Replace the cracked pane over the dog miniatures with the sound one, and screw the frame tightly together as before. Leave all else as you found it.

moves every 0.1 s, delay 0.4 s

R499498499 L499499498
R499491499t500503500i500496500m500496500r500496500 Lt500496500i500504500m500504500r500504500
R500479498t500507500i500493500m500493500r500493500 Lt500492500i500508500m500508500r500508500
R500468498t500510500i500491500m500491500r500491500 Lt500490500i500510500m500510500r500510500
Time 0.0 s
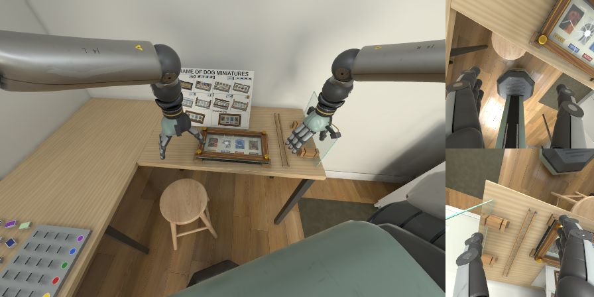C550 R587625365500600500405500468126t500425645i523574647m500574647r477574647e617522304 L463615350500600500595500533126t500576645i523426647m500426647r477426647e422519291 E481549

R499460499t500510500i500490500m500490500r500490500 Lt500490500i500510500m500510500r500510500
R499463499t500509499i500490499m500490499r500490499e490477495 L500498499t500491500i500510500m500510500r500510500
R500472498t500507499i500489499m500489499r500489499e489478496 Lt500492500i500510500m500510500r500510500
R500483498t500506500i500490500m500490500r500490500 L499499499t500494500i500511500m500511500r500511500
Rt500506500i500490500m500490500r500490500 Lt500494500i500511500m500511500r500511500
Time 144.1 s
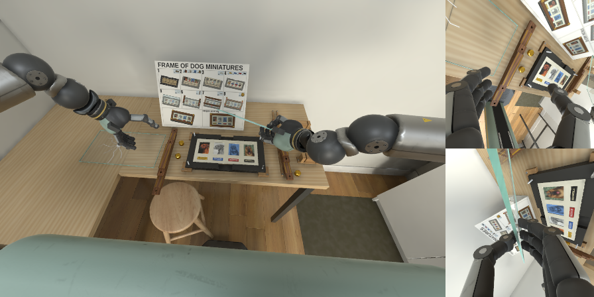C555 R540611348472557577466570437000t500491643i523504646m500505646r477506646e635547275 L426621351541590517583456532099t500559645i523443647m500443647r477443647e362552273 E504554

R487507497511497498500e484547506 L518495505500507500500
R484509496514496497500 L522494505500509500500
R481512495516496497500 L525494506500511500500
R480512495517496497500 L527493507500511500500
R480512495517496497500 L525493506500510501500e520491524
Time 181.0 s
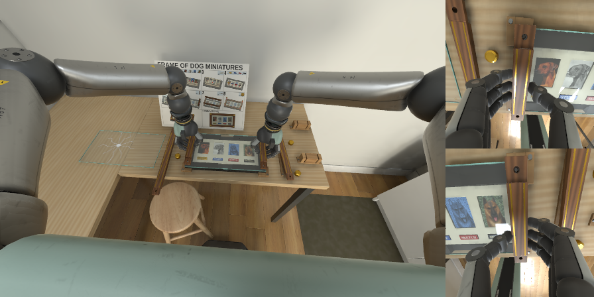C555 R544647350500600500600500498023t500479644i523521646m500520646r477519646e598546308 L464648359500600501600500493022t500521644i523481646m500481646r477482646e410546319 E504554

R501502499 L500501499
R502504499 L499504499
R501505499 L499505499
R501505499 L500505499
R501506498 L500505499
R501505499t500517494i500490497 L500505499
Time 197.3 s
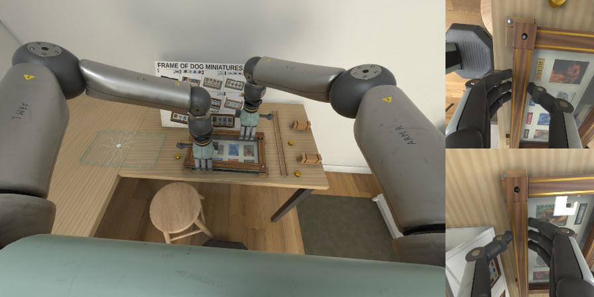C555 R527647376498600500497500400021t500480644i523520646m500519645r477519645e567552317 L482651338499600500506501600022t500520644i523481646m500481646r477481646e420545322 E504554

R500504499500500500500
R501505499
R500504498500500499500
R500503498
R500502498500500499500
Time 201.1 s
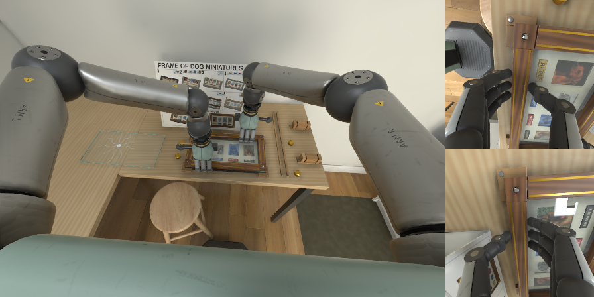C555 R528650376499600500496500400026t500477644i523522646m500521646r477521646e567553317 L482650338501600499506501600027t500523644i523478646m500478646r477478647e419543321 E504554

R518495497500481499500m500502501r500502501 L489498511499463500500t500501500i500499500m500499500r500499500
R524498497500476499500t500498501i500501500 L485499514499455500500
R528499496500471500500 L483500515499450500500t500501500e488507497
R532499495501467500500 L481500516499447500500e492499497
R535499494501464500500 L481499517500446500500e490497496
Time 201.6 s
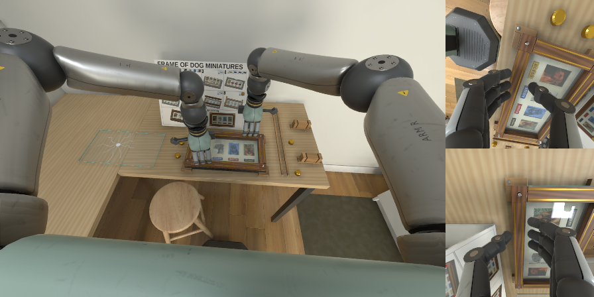C555 R530640376499600500506500400026t500477644i523522646m500521646r477522646e571547317 L479640340501600499480501598029t500524645i523477646m500477646r477477647e415539320 E504554

R538500494500461500500 L481499517500445500500e490505496
R540499495500459500500 L481499517499444499500e489510496
R539499495500459499500 L481500517499445499500e493502497
R539499495500460499500e520498492 L481499516500445500500e496498498
R538499495500461500500e523504492 L481499516500445501500e498504498
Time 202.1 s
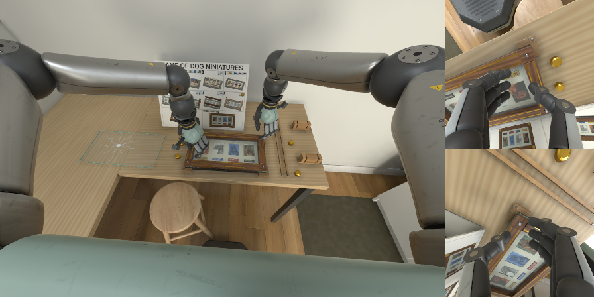C555 R546641374500600500559499419030t500476645i523523646m500523647r477523647e582542314 L470641349503600500408502540030t500525645i523477646m500477646r477477647e408542318 E504554

R536500495500463500500e521504492 L482499517500445500500e500502499
R532500496501466499500e516502493 L482499516500446500500e501500500
R528500495501471499500 L482499515500449500500e499505500
R523500496500476500500 L484500513500454500500e501507501
R516505497500482500500 L488501510500462500500
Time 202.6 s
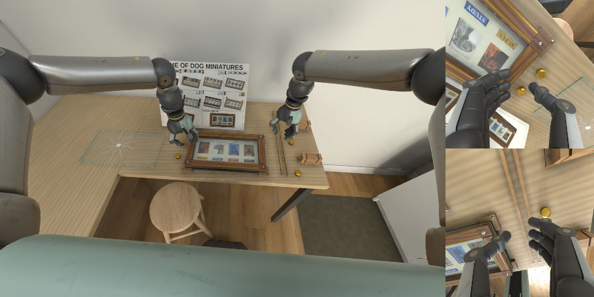C555 R568640372502600500599498483030t500476645i523523646m500523647r477523647e595538309 L459641359503600502420503439031t500525645i523477646m500477646r477477647e403544316 E504554

R510510498500489500500 L492503507501470501500
R505513498500495500500 L494511504501482501500
R501512499 L497517502
R500510499 L499517500500499500500
R500508498 L499513499
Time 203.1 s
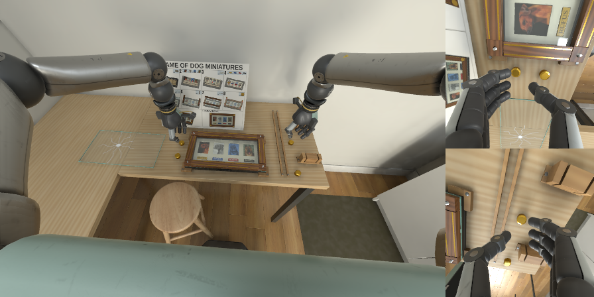C555 R582642370502600501594497534030t500476645i523523646m500523647r477523647e602537305 L450641367501600503498503400031t500525645i523477646m500477646r477477647e402545315 E504554

R500504498 L500506499
hold
hold
hold
hold
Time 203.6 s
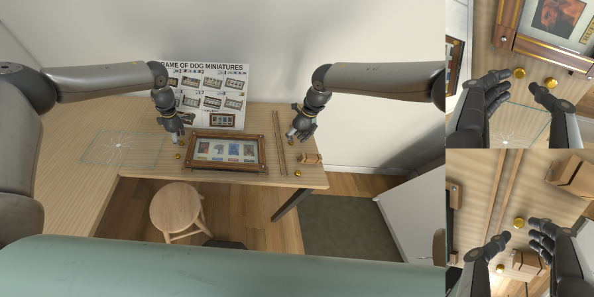C555 R584648370502600501593497538030t500476645i523523646m500523647r477523647e602540305 L448649369499600503515503401031t500525645i523477646m500477646r477477647e403551316 E504554

hold
hold
R499499500
hold
L499499498
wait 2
R500508499 L501507500
R500516499 L502515500
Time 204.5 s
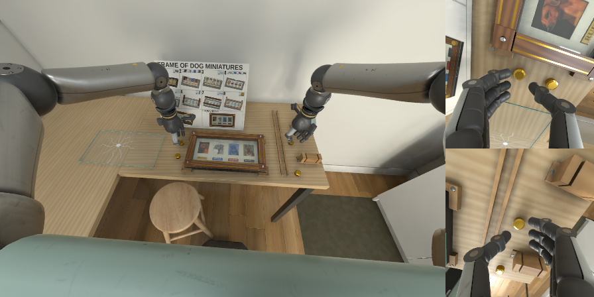C555 R583648370502600501593497538030t500476645i523523646m500523647r477523647e601541306 L448650369499600503515503401031t500525645i523477646m500477646r477477647e403551316 E504554

R500519499500499499500 L502519500
R500515500 L502516501500500499500
R500509499 L501509499
hold
Rt500499501
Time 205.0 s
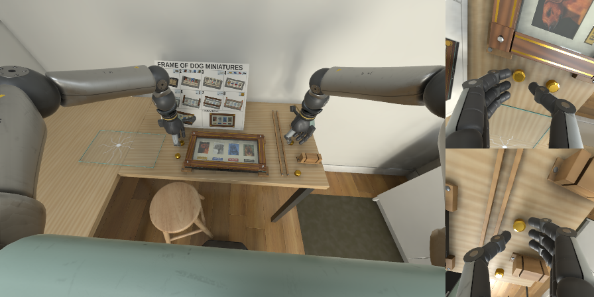C555 R583652370502600501593497538030t500476645i523523646m500523647r477523647e601543307 L448653369499600503515503401031t500525645i523477646m500477646r477477647e404553317 E504554

Rt500498501
Rt500500501i500499500m500498500r500498500 Lt500499500i500501500m500501500r500502500
Rt500504501i500495500m500495500r500495500 Lt500496500i500504500m500505500r500505500
R500501499r500495500 L500500499r500505500
Rt500505500i500495500m500495500r500494500 Li500504500m500505500r500505500
R501501499t500506500i500495500m500495500r500494500 Lt500496500i500504500m500505500r500505500
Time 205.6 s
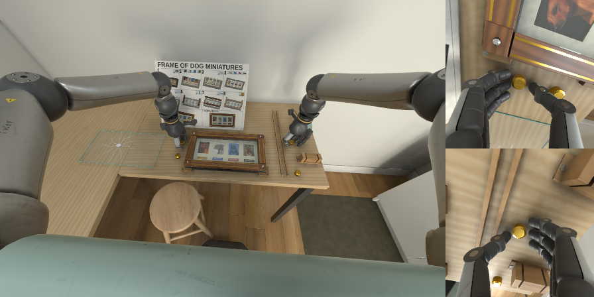C555 R583656371503600501592497539029t500476644i523523646m500523647r477523647e599546308 L449657370500600503515503401030t500524645i523477646m500477646r477477647e405556317 E504554

Rt500506500i500495500m500495500r500494500 Lt500496500i500504500m500505500r500505500
Rt500501500i500495500m500500499r500494500 Li500504500m500501500r500505500
R502501499i500495500m500500499 L500499500t500501500i500504500m500499500r500506500
Rt500502499i500498500m500498499r500499499 Li500504500
Rt500507498i500499499m500496499r500499499 Li500504500
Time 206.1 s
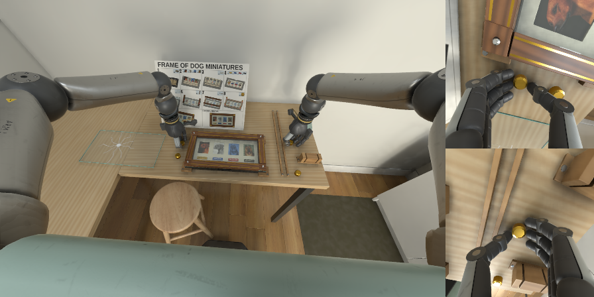C555 R583656371503600501592497539021t500479645i523517647m500518647r477516647e600546308 L449657369500600503515503401022t500521645i523482646m500482647r477483647e405556317 E504554

Rt500511497i500498499m500494499r500497499 Li500502500m500501500r500501500
Rt500513495i500497498m500493498r500496498 Lt500496499m500503499r500502499
R501500499t500511496m500492498 Lt500491497i500502498m500505498r500504498
Ri500497499m500490497 Lt500490497m500506498r500505498
Rr500499500 Lt500496499i500501500m500504499r500501500
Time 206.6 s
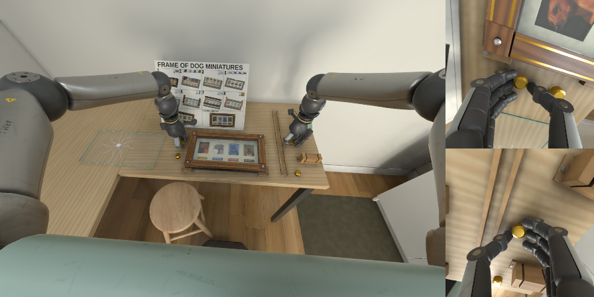C555 R583656371503600501592497539020t500480645i523512646m500518647r477511646e600546307 L449657369500600503515503401022t500522645i523488646m500482647r477490647e405555317 E504554

R500499498 Lt500496499i500501500m500505499r500501500
R500498498 L500498499m500506498
R500496499 L500496499t500495499i500503499m500507498
R500491499 L500494499
R500482499 L500489499e502493501
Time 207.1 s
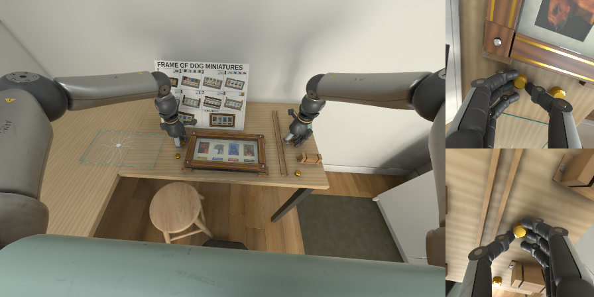C555 R583656371503600501592497539017t500483644i523511646m500518647r477507644e600545307 L449657369500600503515503401018t500518644i523488645m500482647r477494645e405555317 E504554

R499474499 L500483498e501489501
R495469499 L500477498
R488469498500498500500 L500474499
R472480497500495500500 L504475502
R457491496500493500500t500507498m500489497 L510478505500499500500
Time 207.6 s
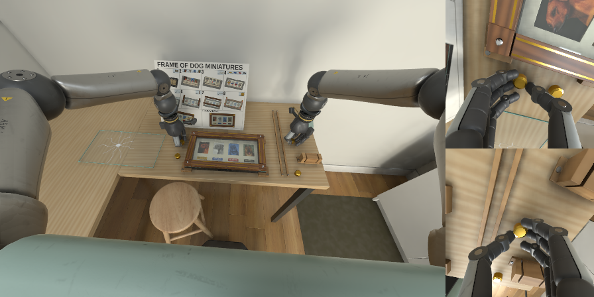C555 R583650370503600501592497538017t500483644i523511646m500518647r477507645e601541306 L449653369500600503515503401018t500518644i523489646m500483647r477494645e404552316 E504554

R449497496500492500500 L518487509500496500500
R449498496500491500500 L522496511500493500500
R458501496500488500500 L516501507500488500500
R471502496500484501500 L506502502500483500500
R484503497500481501500 L501502499500483500500
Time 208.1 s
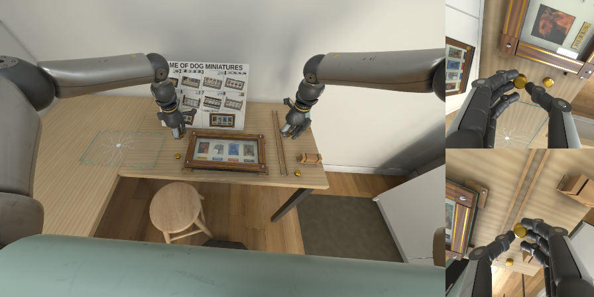C555 R569640370503600501589496545016t500483644i523511646m500518647r477507645e595535308 L452642371500600503516503401018t500518644i523489646m500483647r477494645e407547318 E504554

R495503498501480501500 L500502498501486500500e505502502
R500504498501485500500 L500503499501491500500
R501505498500491500500 L500505499500495500500
R501505499
R501500500 L500500499500499500500
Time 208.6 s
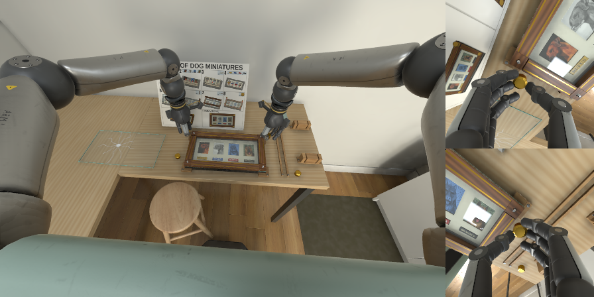C555 R552642368503600502575497566016t500483645i523511646m500517647r477507645e587535311 L458643374499600503538503408018t500518644i523489646m500483647r477494645e412550320 E504554

hold
hold
hold
hold
R494500504 L508499503
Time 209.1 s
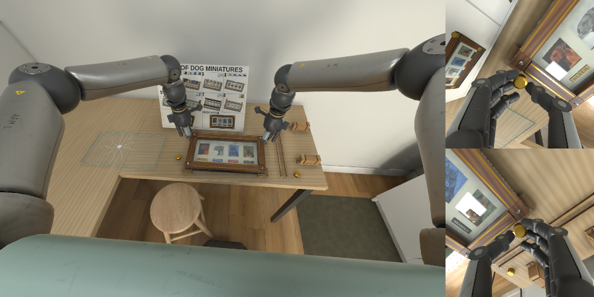C555 R552646368502600502563497577016t500483645i523511646m500517647r477507645e586537311 L457647374499600503547503412018t500518644i523489646m500483647r477494645e412553320 E504554

R488501508e481502506 L514500507
R487501508 L515501507500500501500
R490501507 L512501505
R495503503 L507502503
R499503500 L502503500
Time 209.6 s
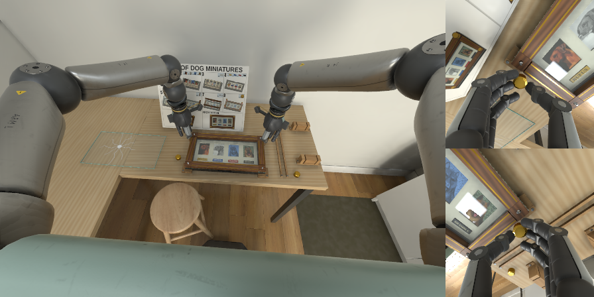C555 R551646369502600502564497577016t500483645i523511646m500517647r477507645e585537312 L459647375499600503548503412018t500518644i523489646m500483647r477494645e414553321 E504554

R500503499 L501503499
R500504499 L500503499501501500500
R500503499500502500500i500497499m500489496r500499500 L500502499500503500500
R500502499500505500500 L500500499500505500500
R499501498500511500500 L500500499500510500500
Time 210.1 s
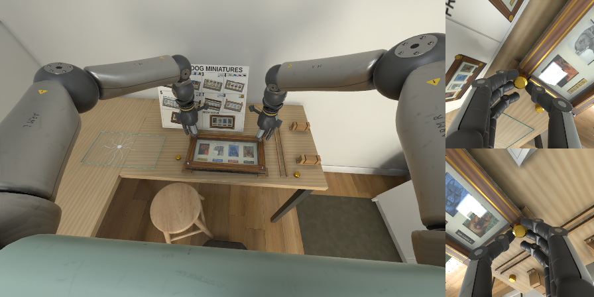C555 R547648373502600502564497577016t500483645i523511646m500517647r477507645e579538314 L464649378498600502548503412018t500518644i523489646m500483647r477494645e421554322 E504554

R499501498500516500500 L499500500500516500500
R498501498500524500500 L499499501500524500500
R498500497499532500500 L499499501500531500500
R497499498499538500500 L499499502500538500500e505493502
R496498498500542500500 L499499502500543500500t500493498m500507498r500502500
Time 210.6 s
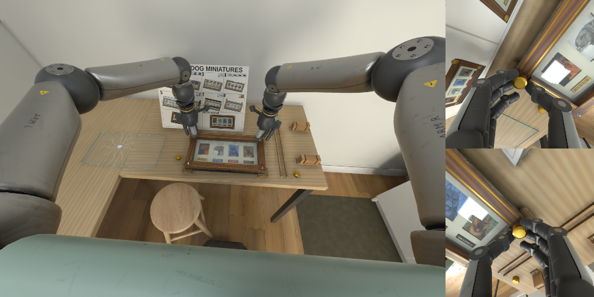C555 R547649373503600503573496569015t500483645i523510645m500516647r477506645e579540314 L464650378499600503536503407018t500518644i523489646m500483647r477494645e421554323 E504554

R496498499500542500500 L500499502501543500500t500492497i500503499r500502499
R496498499500538500500 L501500502501538500500t500490496m500507498r500503499e508491502
R497498499500523499500 L500499501500523500500
R499498499500508500500 Lt500492497r500501500
R499498499 Lt500491497
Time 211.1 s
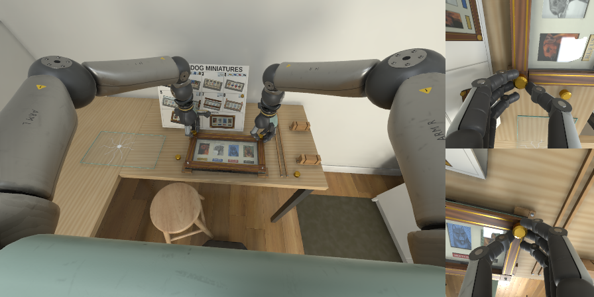C555 R546649372503600501599497517015t500483645i523510646m500516647r477506645e580544315 L463649379500600503478503403017t500518645i523489646m500484647r477494645e421550323 E504554

hold
R499498499500501500500t500506498m500492497 L500499500500501500500t500492497
R499498499500507500500t500502500i500499500m500497499 L500499500500507500500t500493498i500502500r500499500
R498498500500517500500t500499500i500501500m500501500 L501499500501517500500t500494498m500506498
R498498502500534500500m500499500 L502499501501534500500t500495498
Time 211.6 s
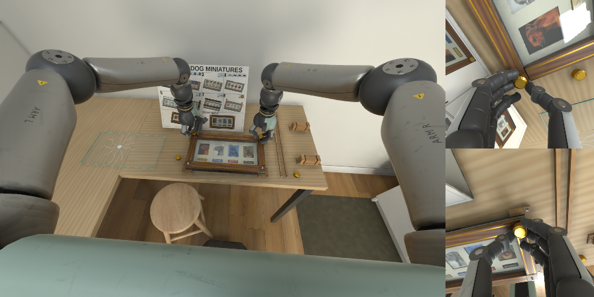C555 R545650372503600499598497480015t500484645i523510646m500516647r477506645e579548315 L463650380502600503444503417017t500518644i523489646m500484647r477497645e422548323 E504554

R498499503500550500500m500499500 L504499502500549500500i500502500m500505499r500499501
R498499503499556499500t500501500i500499500e490511502 L505500501500556500500t500496499i500501500m500504499r500498501e518490504
R499500503499557499500m500496499e489506502 L505499501500557500500e520488503
R500499503500556499500e492503502 L505499500500556500500
R501499503500555500500m500495498e495502501 L505499499500556500500t500496499e514498501
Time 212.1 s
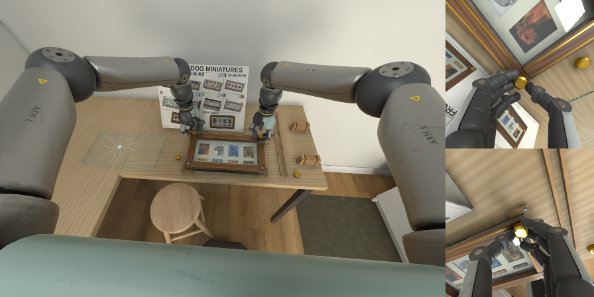C555 R544649373503600498583497444019t500482645i523511646m500519647r477506645e578552315 L464650381503600502417503445017t500518644i523489646m500484647r477496645e425546323 E504554

R501500503500554500500t500501499m500494498 L505499497500555500500m500502499e509507502
R502499503500555500500i500499499m500493498 L504500496500555500500t500498499i500501499r500499500e506507502
R502499502500556500500t500501499e500506500 L504500495500556500500m500501500e507506500
R503499502500557500500m500492498 L503499494500556500500i500503498m500501500e506509501
R503498502500557500500 L502499494500556500500t500497499e504509501
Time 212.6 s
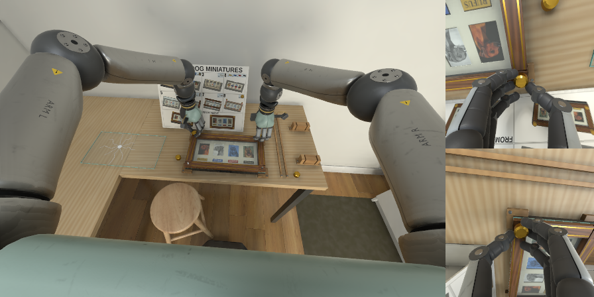C555 R544649375500600496501496400019t500483645i523511646m500520648r477506645e576553316 L466650381503600499407503537016t500519645i523488647m500485646r477494646e431541324 E504554

R504499501499556500500t500502500m500492498e502505499 L500499494500556500500t500495498i500505498m500502499r500501499e503506500
R504499501499555499500m500492497e501503498 L499499494500556500500i500506498r500502499e501502501
R505498500500557499500e506507497 L498499494501557500500t500497499r500501500e501500500
R505498499500558499500 L498499495501558500500e499499500
R506498499500558500500t500503499i500498500 L497499496500558500500t500496499i500508497m500502499e499500500
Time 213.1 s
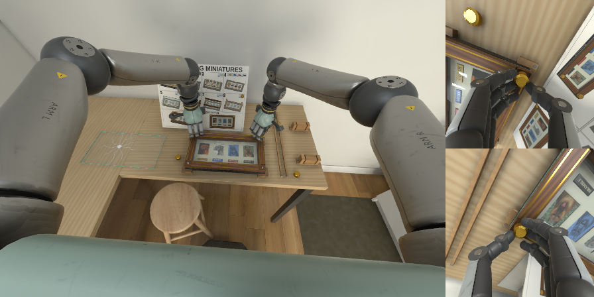C555 R545649376497600498413496451018t500483645i523511646m500518647r477506645e580557315 L468650379500600496487504599015t500519644i523486647m500486646r477493646e432544324 E504554

R505498498500558500500 L496499497500557500500t500495498m500503499r500501499e500500500
R504498497500557499500m500494498 L496499498500557500500i500509497e498496499
R504498497500556499500i500498499 L497499499500557499500t500495499
R503497497500556500500t500504498e500501500 L497499499500556499500r500501500
R502498496500555500500i500499499m500496498e498492502 L497499500500555500500t500495499i500509497
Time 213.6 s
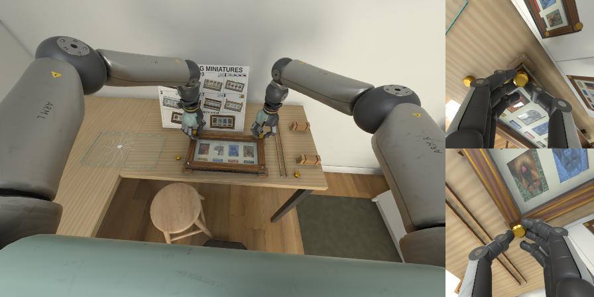C555 R547650376497600502422497563016t500482645i523511646m500516646r477506645e585562313 L467650376497600498587504549013t500517644i523486647m500487646r477494645e430543324 E504554

R501498496500555500500t500506498m500496499e497498501 L498499501500555500500t500496499
R500498497500543500500m500497499e496504500 L499499501500543500500t500498499i500506498m500502499r500499500
R500498498500520500500t500507498 L500499500500521499500t500499500i500505499m500501500r500498501
R500498499500505500500m500498499 Lt500499500m500501500
R500498500t500508497 L502499498t500500501i500505498r500498501
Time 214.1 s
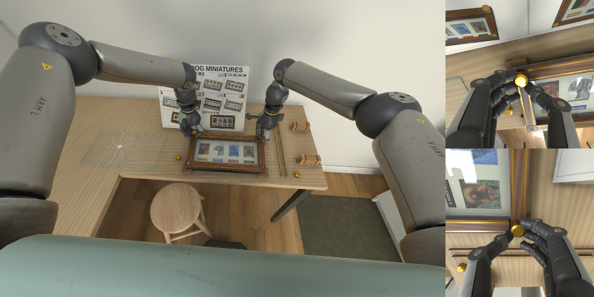C555 R548650374500600503506497600016t500481645i523510645m500514646r477506645e586563312 L464650376497600501590504457012t500516644i523486647m500486646r477496645e430537323 E504554

Ri500499500m500499499 Lm500501500
Rt500509497m500499500 Lt500501500i500504499m500501500
R500498500501499500500t500505497i500504500m500504500r500504500 Li500502499m500501500
Rt500501498i500511500m500508500r500510501 L502499498500499500500t500500499i500501500m500501500r500501500
R500498500501498500500t500497498i500515500m500511500r500516501e497495502 Li500499500m500500499r500500499
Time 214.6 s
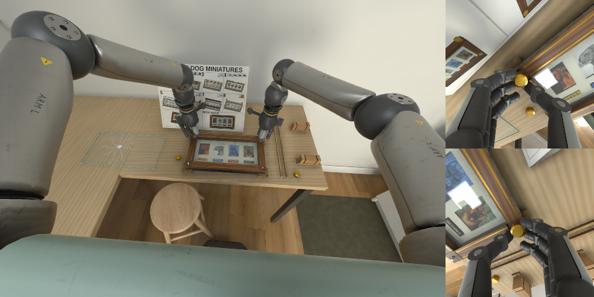C555 R548650374501600502544497590016t500481645i523510645m500514646r477506645e586564312 L463650377498600502567503426014t500517645i523485647m500485646r477494646e430534323 E504554

R500498500500497500500t500496499i500511501m500508501r500514502e495492503 L502499499500498500500t500501500m500499500r500499500
R500497500500494500500t500496499i500505501m500503501r500509501e496492502 L502499498500493500500r500498500
R500498499500488500500t500496499e497490502 L502498498500487500500t500502501i500499500m500499500e499510502
R500498500500474500500t500497500m500499500r500502500e496481503 L502498498500475500500t500505500i500495499m500495499r500494500e493515502
R500498501500458500500t500498501e493473504 L503498497500459500500t500509500i500491499m500491499r500487501e494522503
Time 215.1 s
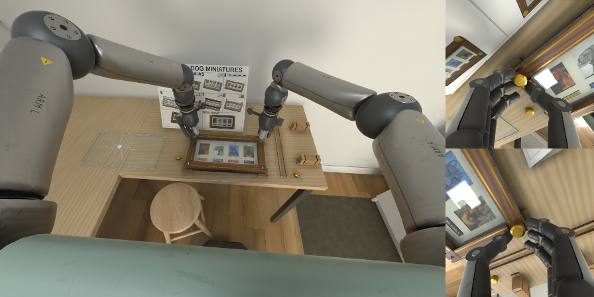C555 R547650374501600503542497591027t500478644i523522646m500523646r477517646e586563312 L463650377497600502567503426016t500518644i523484648m500484647r477494645e430534323 E504554

R500498501500448500500t500500501 L504498497500448500500t500507500i500493499m500492499r500485501e497526503
R500498501501445501500t500500501 L504498498500445500500t500504500i500496500m500496500e499522502
R499499502501445501500 L504499499500445500500i500499500m500500501
R499500501500445500500 L505499500500445500500
R497498502501445501500 L505498502500445500500e508513502
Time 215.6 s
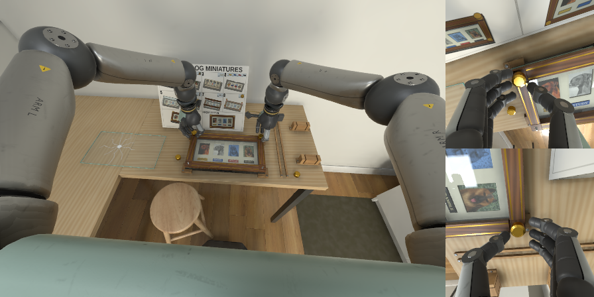C555 R548649375500600503494497600033t500474644i523524646m500524647r477524646e585554313 L465649376497600501595503468029t500523645i523478647m500477646r477485646e428539323 E504554

R497500500501445501500 L503500502500445500500m500501500r500499500e509511502
R497499499501445500500e484492503 L503500503500445500500
R496499499501446500500e487499503 L502500502500446500500e507507501
R496500498500445500500e488505503 L501500502499446500500
R497498499501445501500e489503503 L501496505500445500500e506499501
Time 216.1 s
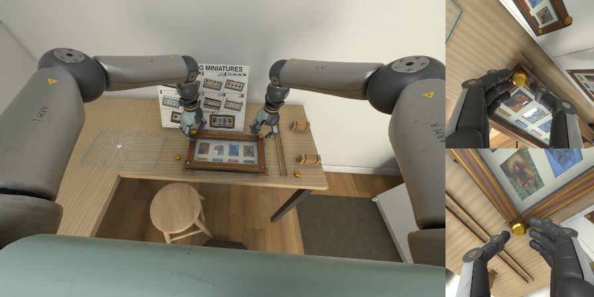C555 R547650377497600501406496534032t500474645i523524646m500524647r477524646e580546314 L468650377498600498567503574033t500526645i523476647m500475647r477477646e428550324 E504554

R497500496501445501500e489504502 L498500503500444500500e505503501
R498499496501446500500e490503502 L498497504500446500500e502503500
R498500495501445500500e491504501 L496500501500446500500e499506501
R498500495501444500500e492504501 L496500501500445501500e499505500
R499497496501445501500e494502501 L496498502500444500500e498503501
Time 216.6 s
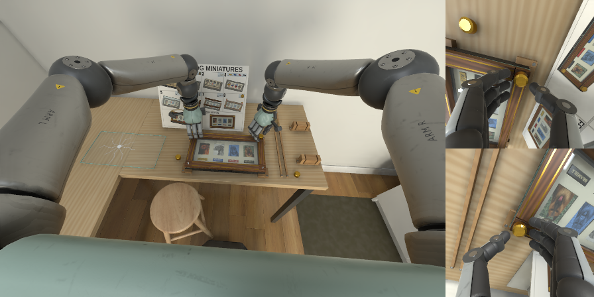C555 R545649377497600498417496444032t500474645i523524646m500524647r477524646e577545315 L468649379501600497480503598033t500526645i523476647m500476647r477476646e429552324 E504554

R500499494500445500500e495502501 L495499500500444500500e497503498
R501499495501445500500e496500501 L495499499500445500500e496501499
R501499495501445501500e498499500 L496499498500445500500e497501498
R502499495501445501500e500500500 L495499497500445500500e496500500
R503499496501445501500e501500500 L496499496500445499500e494502500
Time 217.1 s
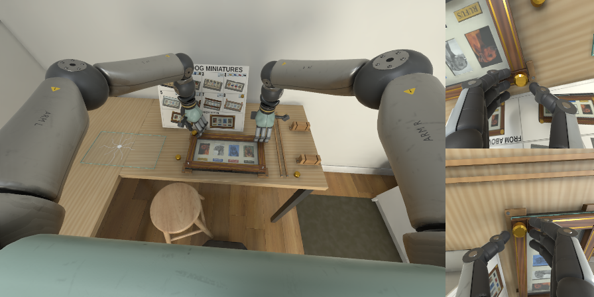C555 R544648374501600496517496401032t500474645i523524646m500524647r477524646e575545316 L466649381503600500402503521033t500526645i523476647m500476647r477476646e425553323 E504554

R503499497501446500500e500500500 L497499495500445499500e495501498
R503499498501445500500e501501500 L497499494500445500500e498501501
R503499498501445501500e503501499 L498499495500446500500e501501500
R504500499501444501500 L499500494500444500500e502501501
R504501499500445501500e498494500 L500500494500444500500e503503502
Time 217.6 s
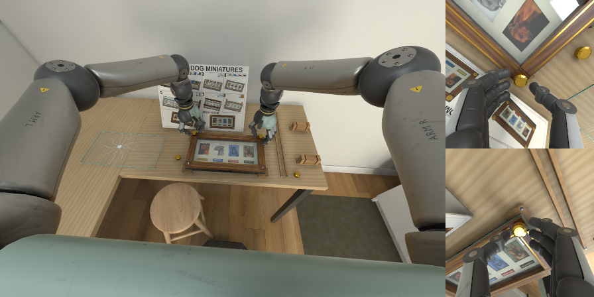C555 R545649373503600499590497456032t500474645i523524646m500524647r477524646e576543315 L464649380503600502426504433033t500526645i523476647m500476647r477476646e421553323 E504554

R503500499500446500500 L502501493500446500500e505508502
R503500499501457500500 L501501495500457500500
R501500499501479501500 L501499497500479500500
R501499499 L500499498
hold
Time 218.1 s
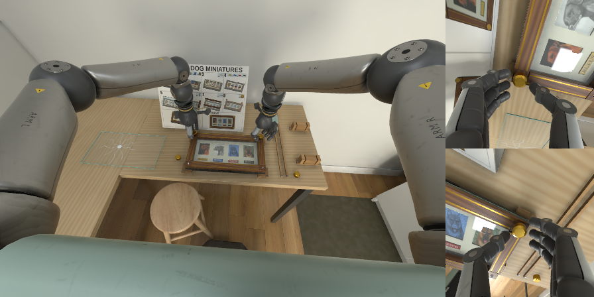C555 R547649373503600502583497556032t500474645i523524646m500524647r477524646e578541315 L463650378499600503520504402033t500526645i523476647m500476647r477476646e420553322 E504554

hold
R500499499500501500500t500503500i500497500m500496500r500497500 L500499499500501500500t500497500i500503500m500504500r500503500
Rt500506500i500493500m500495500r500496500 Lt500494500i500507500m500506500r500505500
R500500499500501500500t500507500i500495500m500495500r500496500 L500499499500501500500t500494500i500505500
R500499499500502500500t500504500i500495500m500495500r500496500 L500499499500502500500i500505500m500506500r500505500
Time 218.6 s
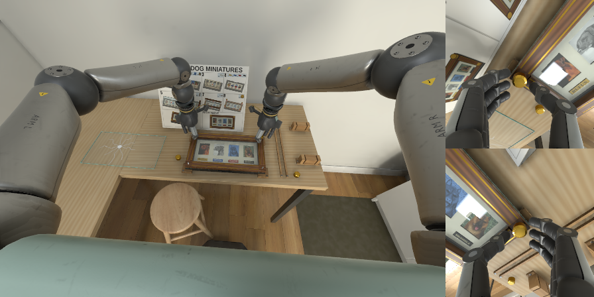C555 R547649373502600503563497577032t500474645i523524646m500524647r477524646e578538314 L463650377498600503547503412033t500526645i523476647m500476647r477476646e420555322 E504554

R500499498500502500500t500504500i500495500m500495500r500496500 L500499499500502500500t500496500i500505500m500505500r500505500
R500499498500503500500t500504500m500496500r500496500 L500499499500503500500t500496500r500505500
R500499498500509499500t500501500i500500499m500498499r500501500 L500499499500509500500t500498500i500500499m500502499r500500499
R499499498500518499500t500503498i500500499m500497498r500500499 L500499499500518500500t500496498i500501499m500503498r500500499
R498499498500533500500t500504498 L500499501500533500500
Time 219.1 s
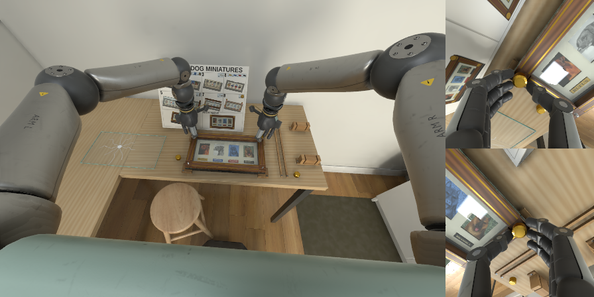C555 R547649374502600502565497576021t500480645i523518647m500519647r477519646e578538314 L463650377498600503545503411020t500520645i523482647m500482647r477482646e420555322 E504554

R497499498500547500500t500505499i500498500m500496499r500498500 L500499503500547500500t500498499i500501500e506490503
R497499499499554500500t500505499m500495499r500498500 L501498504500554500500t500498499i500503499m500503499r500501500
R498498500499555500500t500505499i500498500m500495499r500497500 L502498504500555499500t500497499m500504499r500502500
R498499501500555499500t500506498i500497499m500494498 L503499503500555499500t500495499i500504499
R498499502500555499500t500507497m500494498r500498499 L504499502501555500500t500494498m500505499r500502500e513490502
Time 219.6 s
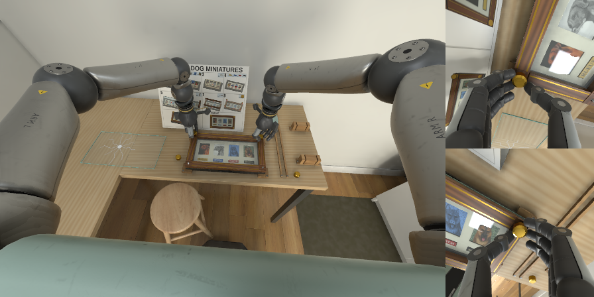C555 R547649373503600502590497544017t500482644i523516646m500518646r477517646e578540314 L463650378499600503507503400015t500516644i523484646m500484646r477484646e420554322 E504554

R499498502500555499500t500508497i500497499m500493498r500498499 L505498501501555500500t500493498i500504499m500505499r500502500e516488502
R500498503499555499500t500509496i500497499m500492497r500498499e491514502 L506498501500555500500t500493497i500505498m500506498r500502499e517488504
R501499503499556500500i500496499m500491497r500498500e491509501 L506498499500556500500t500492497m500506498r500502499e515497502
R501499503500556499500t500509497 L506499499500556500500i500505499m500507498r500502499e512502503
R502499502500555499500m500490497e494505501 L506500497500555500500e513504501
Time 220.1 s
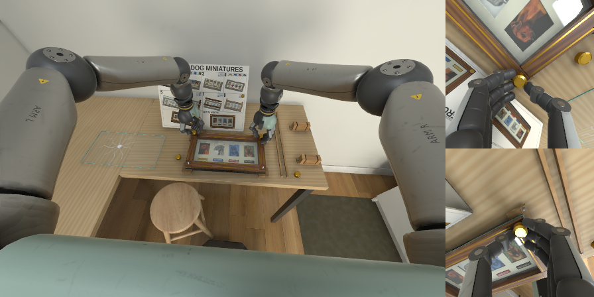C555 R544649373503600498584497445016t500484644i523514646m500517647r477514645e579549315 L464650381502600502418503443014t500516644i523484646m500484646r477486646e423547323 E504554

R502498502500555499500r500499500e495501501 L506498496500555500500e512504502
R503498502500555499500 L505498495500555500500e509505502
R504498502500556500500e499503500 L504499494500555500500e509504500
R504498501500556500500e501502500 L503499493500555500500e507502501
R504498500500554500500e502503501 L502499493501555500500e506500500
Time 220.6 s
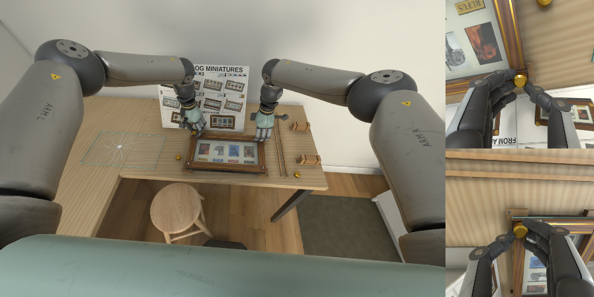C555 R544649375500600496495496400015t500485644i523513645m500517647r477512645e577553315 L467650381503600499410503543013t500516644i523485646m500485646r477488645e429544324 E504554

R504498500499555500500e502504499 L501499493501556500500e506500501
R504498500499555500500e502502501 L500499493500555500500e504501502
R503498499500556499500e503500500 L499499493500555500500e502502501
R503498498500556499500i500495499m500489497r500499500e504502498 L498499494500555500500e503499500
R503498498500555500500e504501498 L497499495500555500500e500500500
